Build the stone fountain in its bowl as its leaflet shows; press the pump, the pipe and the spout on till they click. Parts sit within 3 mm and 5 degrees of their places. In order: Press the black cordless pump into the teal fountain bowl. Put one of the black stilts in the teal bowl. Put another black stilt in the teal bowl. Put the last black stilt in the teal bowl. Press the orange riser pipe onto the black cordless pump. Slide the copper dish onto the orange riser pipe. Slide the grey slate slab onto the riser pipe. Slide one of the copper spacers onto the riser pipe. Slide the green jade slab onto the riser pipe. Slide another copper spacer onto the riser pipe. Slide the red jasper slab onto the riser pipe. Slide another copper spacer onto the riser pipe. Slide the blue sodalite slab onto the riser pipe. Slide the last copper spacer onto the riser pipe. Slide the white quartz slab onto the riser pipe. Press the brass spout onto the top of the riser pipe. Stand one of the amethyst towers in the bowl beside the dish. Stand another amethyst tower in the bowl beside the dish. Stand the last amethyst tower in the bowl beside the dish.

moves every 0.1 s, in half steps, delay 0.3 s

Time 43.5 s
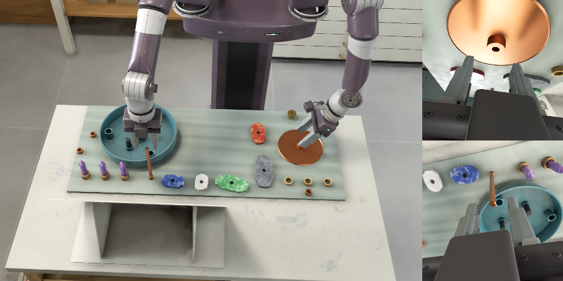C551 R458762453500600500400500501042e470671508 L573792486452588500500500400051e595679508

R499562494
R499558496
R500548498
R501530496
R499514496500500500460
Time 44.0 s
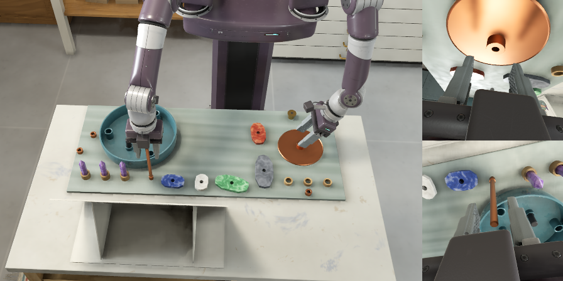C551 R458776453500600500400500500042e469680504 L573792486452588500500500400051e595679508

R499504496500500500460
R501502496500500500476
hold
R499500494
R499486494
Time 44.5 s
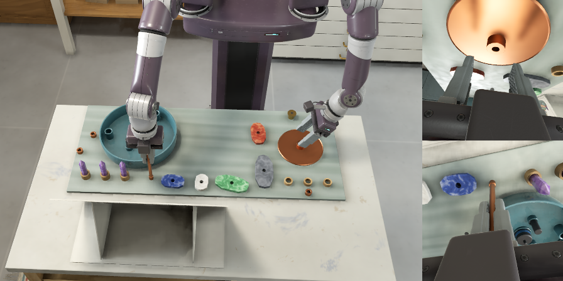C551 R458780453500600500400500500009e469682503 L573792486452588500500500400051e595679508

R498466498
R494444513
R487434533
R477446561
R467466586
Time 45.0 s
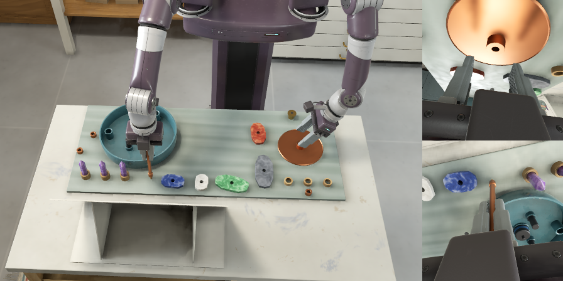C551 R458772455500600500400500500009e469676506 L573792486452588500500500400051e595679508

R463482600
R463494602
R466502596
R470508583
R480516552
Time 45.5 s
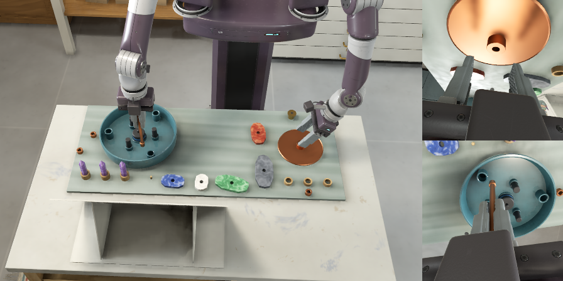C551 R449763478500600499400500500009e465658521 L573792486452588500500500400051e595679508

R491524521
R497518504
hold
hold
hold
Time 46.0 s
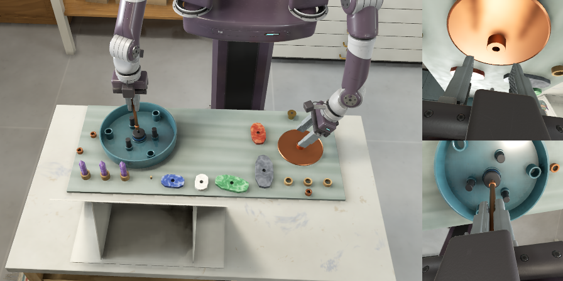C551 R444766491500600500400500501009e462656526 L573792486452588500500500400051e595679508

R500508500
R502514500
R502514498
R500510498
R500512498
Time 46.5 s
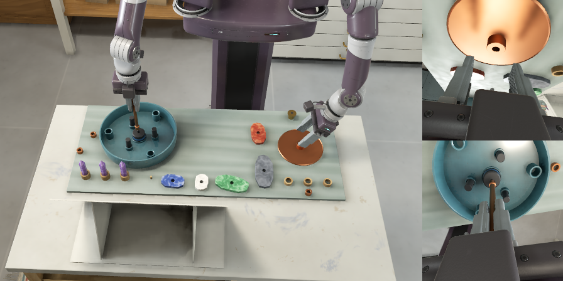C551 R445767491500600500400500501009e462656526 L573792486452588500500500400051e595679508

R500516498
R501514496
R501514496
R500514498
R500512498
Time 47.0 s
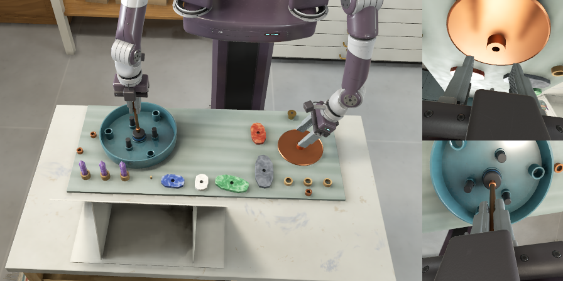C551 R445770491500600500400500501009e461658525 L573792486452588500500500400051e595679508

R500510498500500500500
L501504496
hold
hold
R500506498
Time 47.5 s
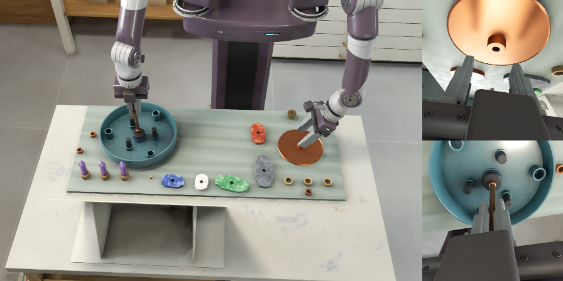C551 R445771491500600500400500501009e461659524 L573792486452588500500500400051e595679508

R500504498500500500514
R500504498500500500512
R500498498
R500482498
R501462496
R498434498
R493416503
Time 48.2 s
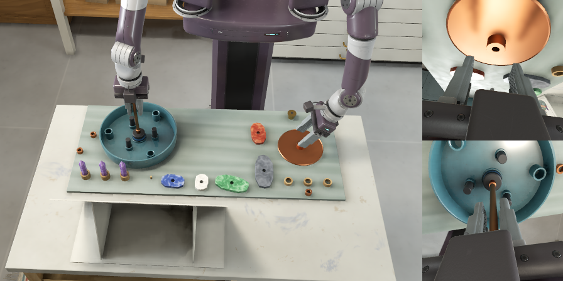C551 R445770492500600500400500501021e461657525 L573792486452588500500500400051e595679508

R475428523
R452452542502500500540
R433482559502500500540
R423506572502502500540
R420524575502502500516
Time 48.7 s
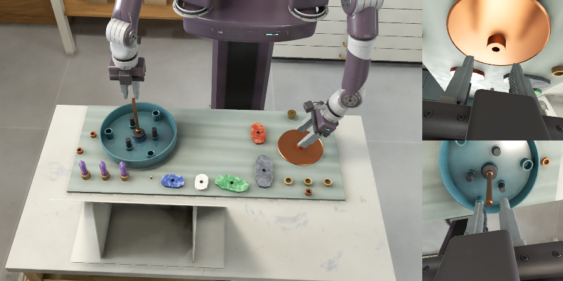C551 R441752495500600499400500500022e463647537 L573792486452588500500500400051e595679508

R421536573
R428554566
R437572558
R453590546
R467596530
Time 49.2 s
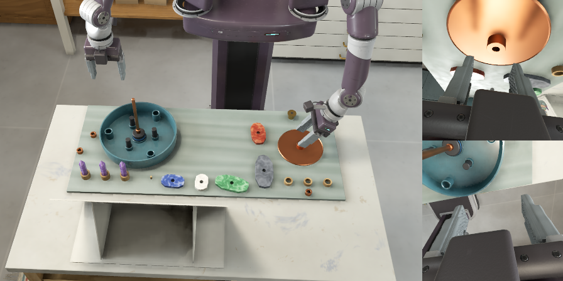C551 R420756515501600499400501501078e450649544 L573792486452588500500500400051e595679508

R482578516
R495554505
R500528500
R502510498500502500500
hold
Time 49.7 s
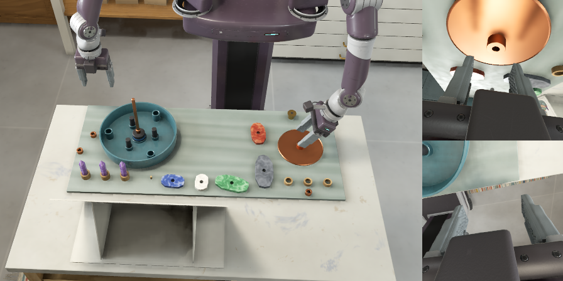C551 R410777524501600500400501501078e438662541 L572792486452588500500500400051e595679508

hold
L505518495500502498500
L507534493
L505538493
L503534494
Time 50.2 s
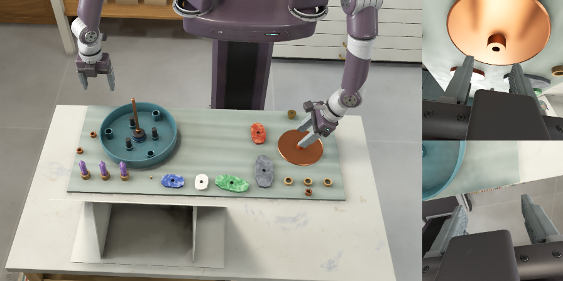C551 R410779524500600500400500502078e437663541 L573792486452588500499500400051e595680507

L503524496
L503512496500500500460
L501506496500500500460
L501504496500500500460
hold
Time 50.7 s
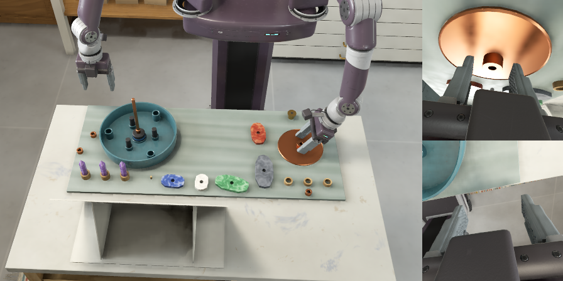C551 R410779524500600500400500502078e437663541 L573800486453588501499500400051e596686505

L501502496
L495488495
L483472493
L453458491
L421450491500500500500
L402452490
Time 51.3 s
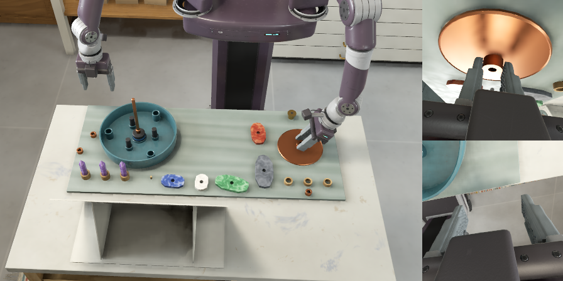C551 R410779524500600500400500502078e437663541 L572798486453588501499500400028e594683506

L396454491
L394454491
R500502498 L395454489
L396454489
L395452487500500502500
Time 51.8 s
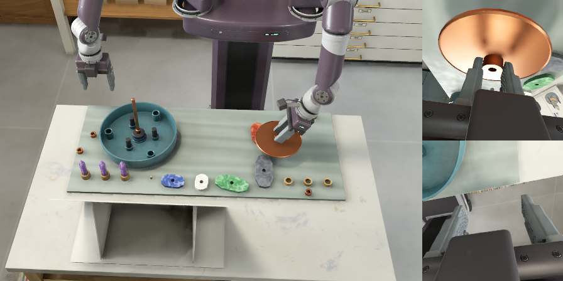C551 R410779524500600500400500502078e437663541 L548786485454589500499500400028e574672509

L395452487
L395454489
L395454489
L393452489
L393452487
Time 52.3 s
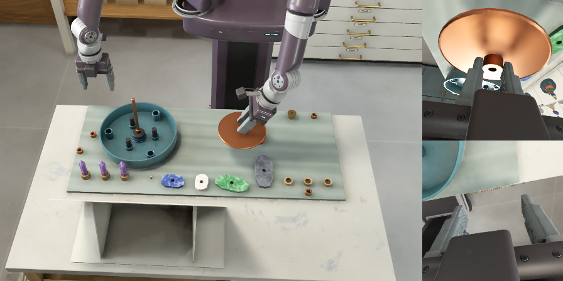C551 R410779524500600500400500502078e437663541 L518773483454589501499500400027e556665515

L393452487
L393452489
L391452488
L393452487
L399454487498500502500
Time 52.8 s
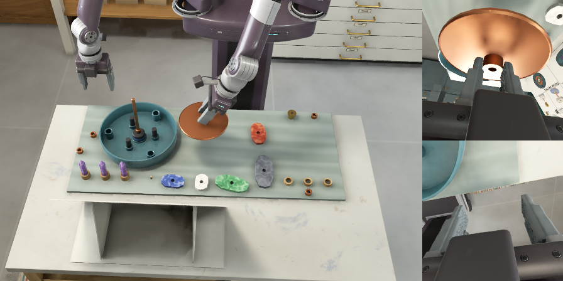C551 R410779524500600500400500502078e437663541 L488761481454589501499501400027e542665520

L423464489
L449476491
L475488492
hold
hold
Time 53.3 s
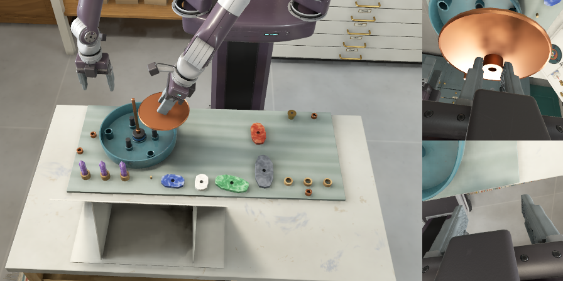C551 R410780524500600500400500502078e437662541 L463750480454589501498500400027e532671522

hold
L487498504
L472498514502500502500
L460498523501500504500
L452498527
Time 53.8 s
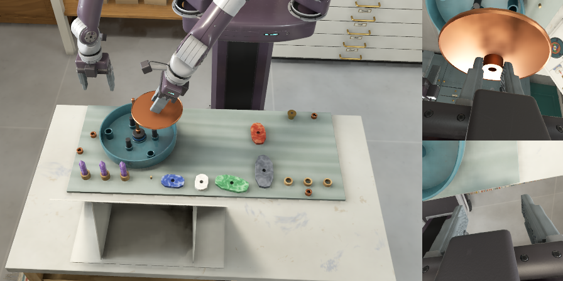C551 R410779524500600500400500502078e437662541 L461749480454589500499500400027e531672522

L447498529499500504500
L447500531
L456498526501500504500
L469498516
L485500506
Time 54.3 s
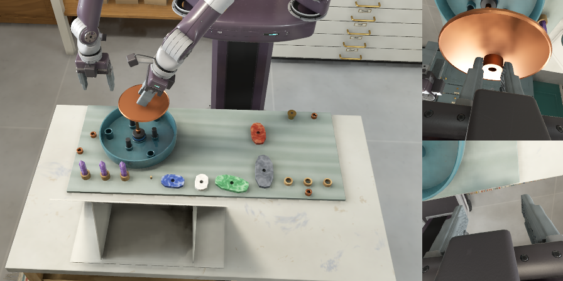C551 R410780524500600500400500502078e437662541 L448749488451587501499500400027e524676526

L496502499500500502500
L501502496
L501504496
L501506496
L500508498
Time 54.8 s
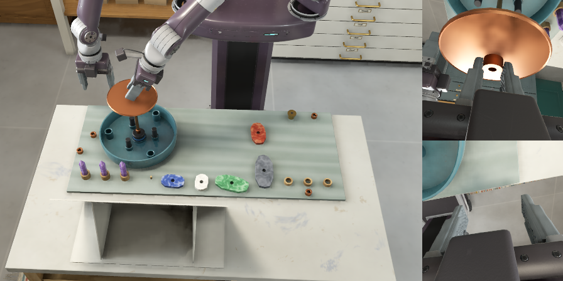C551 R410780524500600500400500502078e437662541 L442750492450587501499500400027e522677527

L500510498
L501508496
L501504496
hold
L501500496
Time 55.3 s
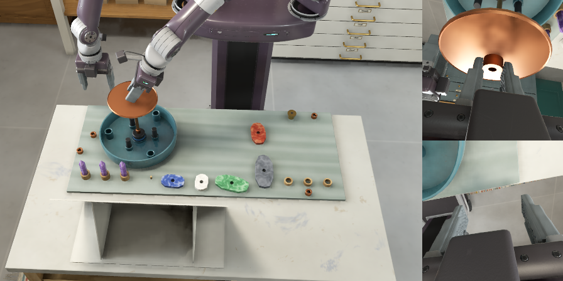C551 R410780524500600500400500502078e437662541 L442752492450587501499500400027e522679527

hold
L501504496
L501520496
L501540496
L501556496
L501566496
L501572496
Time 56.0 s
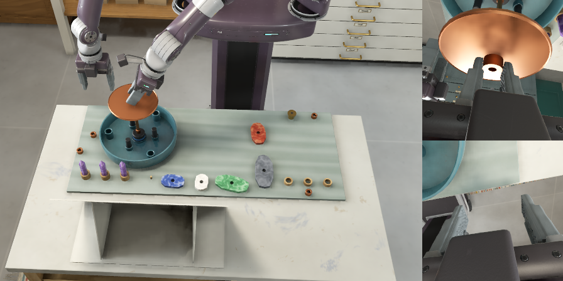C551 R410780524500600500400500502078e437662541 L442757492450587501499500400027e521681527

L499572496
L499572494
L499566494
L499548494498500502500
L499530494
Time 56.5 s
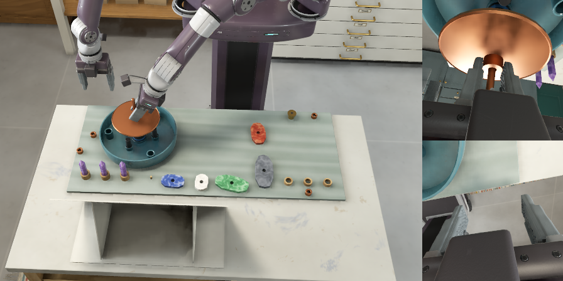C551 R410779524500600500400500502078e437662541 L442777492450587501498501400027e518695524

L499516494
L497510493500500500515
L497506493500500500512
L499504496
L500504498
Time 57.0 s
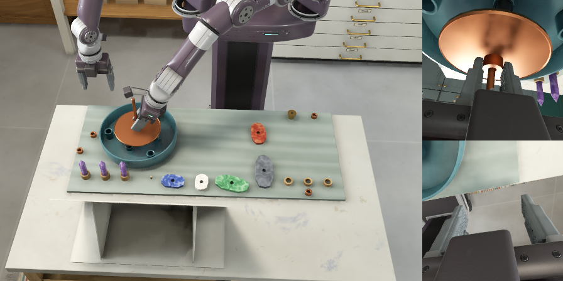C551 R410779524500600500400500502078e437662541 L442785491450587501498500400035e517701524

L500500498
L505488497
R505500497 L515478494
R515494492 L548482487501498496500
R535488485500500502500 L585492482501496492505
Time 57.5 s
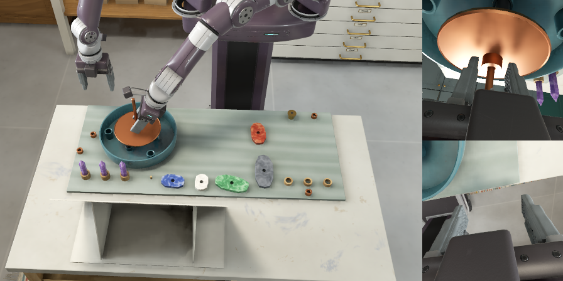C551 R410780524500600500400500502078e437663541 L442784491450587501498500400039e518699524

R569494472 L608496477501496490500
R599506460 L619500475502498488500
R610512453 L623502473502498486500
R612514453 L623504473502496486500
R613514456 L623504475500496486500
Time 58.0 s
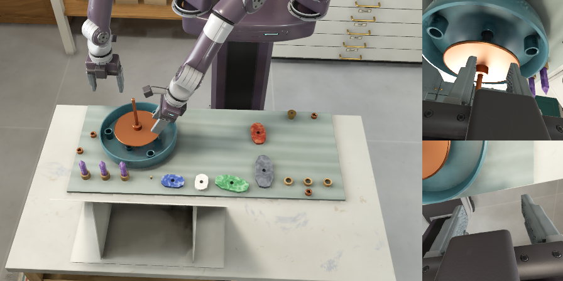C551 R424778519499600500400499502078e446659537 L465780487455589499501500400044e527684520

R616514454 L623504475500498486500
R616514452 L623504475502498486500
R614514450 L623502473502496486500
R613514448 L623502473502496486500
R613514446 L623504475502496486500
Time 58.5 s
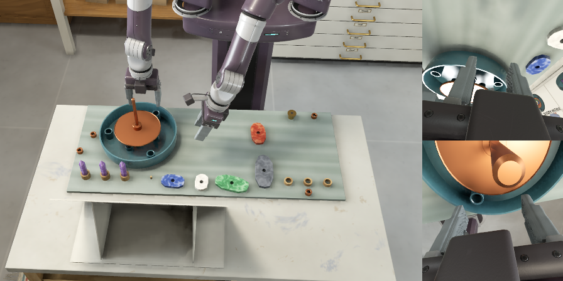C551 R455781507498600500400498502078e465660526 L498780480465594498504499400044e542675515

R612514441 L623504475502496488500
R608514439 L623502473502496488500
R606514434 L623504475502498486500
R605516430 L623502475502498486500
R603516428 L623502473502496486500
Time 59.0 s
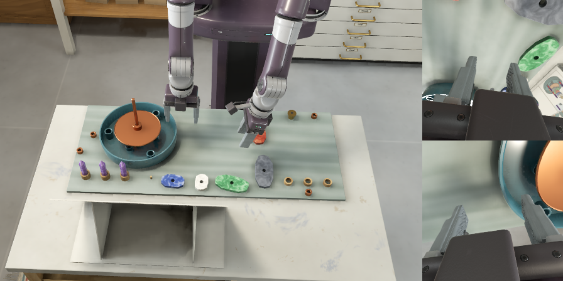C551 R485784493498600500400498502078e485665517 L532780473475597497508500400044e559670510

R601514428 L621502473502496486500
R600514425 L621502473502496486500
R600514425 L623502473502496486500
R600514425 L623504473502496486500
R600516423 L621502473502496486500
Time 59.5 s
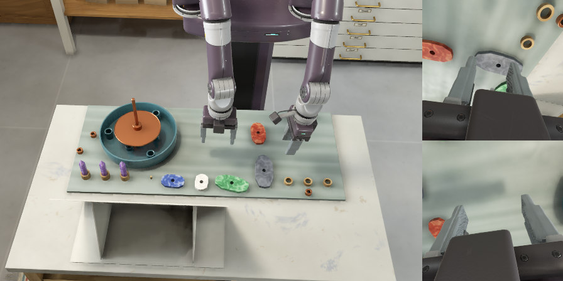C551 R513787475498600501400498502078e503675510 L566779467486599498511500401044e576670507

R598520423 L621502473502496486500
R591526428 L615502474502496488500
R566534447 L590502479501498490500
R537538467 L559502486501498492500
R515526482 L527502492
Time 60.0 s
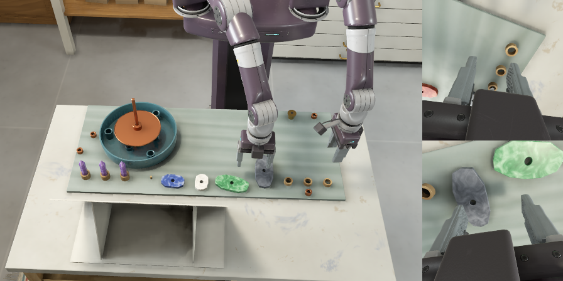C551 R540791456499600501400499502078e516697504 L599779461496600499515500401044e592674505

L509502495501500496500
hold
hold
R501518490498498498486
R502530488498496498500
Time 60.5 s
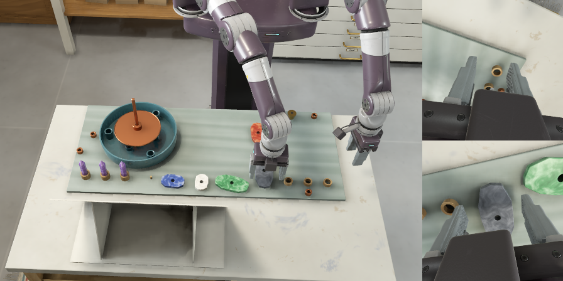C551 R545796453499600500400499502078e519706504 L607779460500600500516500401044e596675505

R501526490500496500500
R501518492
R501520494
R501522494
R501520494
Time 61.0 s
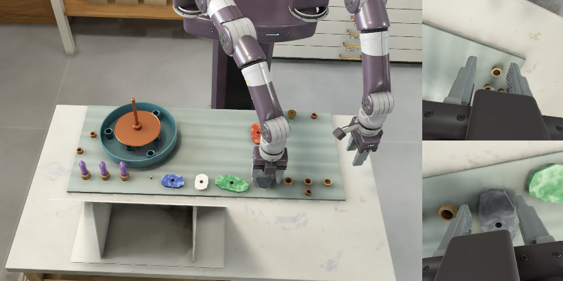C551 R545800453500600500400500499064e519710504 L607779459500600500516500401044e596675505

R501512492
hold
R501506492500500500460
R501506494500500500460
R501506494500500500460
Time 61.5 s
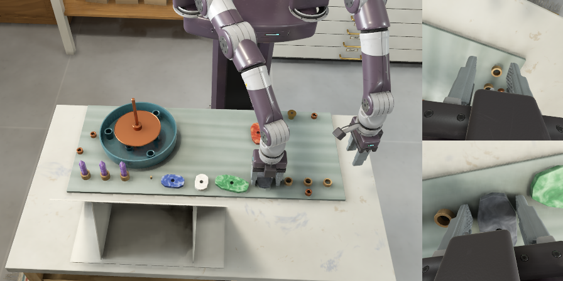C551 R545803453500600499400500499064e519713504 L607779459500600500516500401044e596675505

R501506494500500500490
R499502494500500500490
R495484495500500500490
R486460498
R454442512502500500500
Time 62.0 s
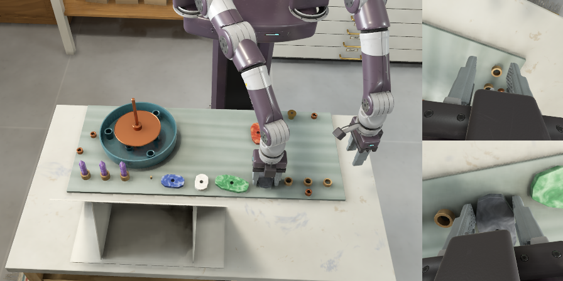C551 R545803453500600499400500499055e519713504 L607779459500600500516500401044e596675505

R420434521
R401436526
R393444529
R391448531
R391450531
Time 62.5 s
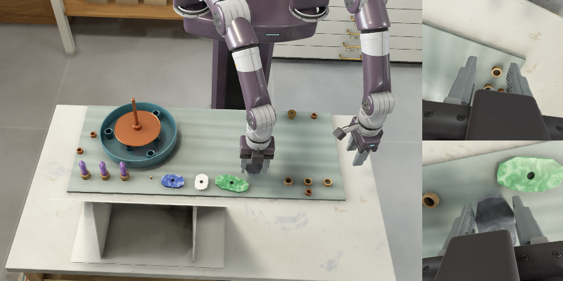C551 R530788457501600498400501499055e510688505 L607779460500600500516500401044e596675505

R391450529504502501500
R391448529
R389448530
R389450530
R391450529
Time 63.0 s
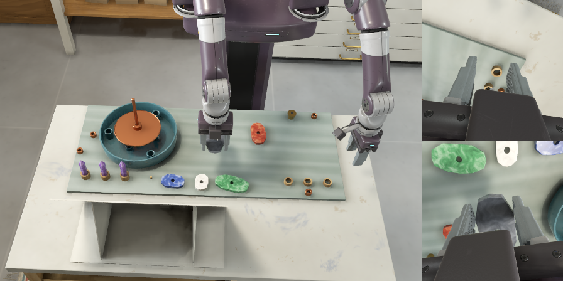C551 R500773466501600499400501500055e492668511 L607779459500600500516500401044e596676505

R391450529
R391450529
R397452528
R418462521
R444476512
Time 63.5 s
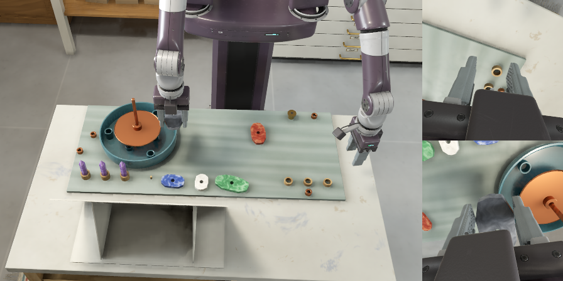C551 R470759475501600499400501500055e476656522 L607779460500600500516500401044e596676505

R471488504
hold
hold
hold
hold
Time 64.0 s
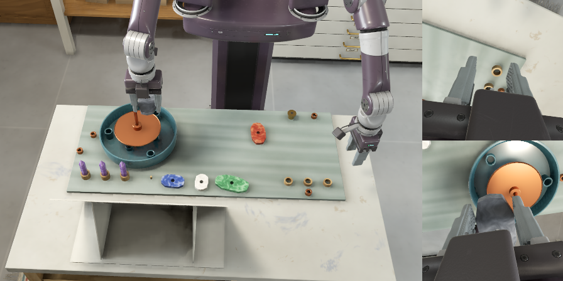C551 R457752479501600499400501500055e471652526 L607779459500600500516500401044e596676505

hold
R499502496
R499502494
hold
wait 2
R477502505502502502500
